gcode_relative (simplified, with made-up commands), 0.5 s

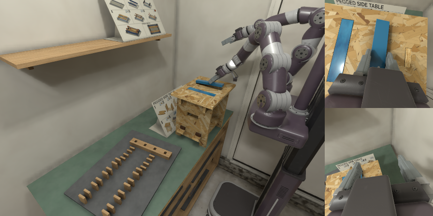R 446 -263 1466, 83 -14 -53, -17 -99 0, 94. L 455 -102 1225, 65 4 -76, -3 -100 -8, 39. Base. Camera 60 1001 1678, 52 -68 -52, -80 -60 0

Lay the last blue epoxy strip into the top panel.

T1 G91 G1 X0.3 Y0.0 Z-0.1
T2 G91 G1 X-1.0 Y-4.3 Z-9.7 A0.0 B0.0 C0.0 S29.2
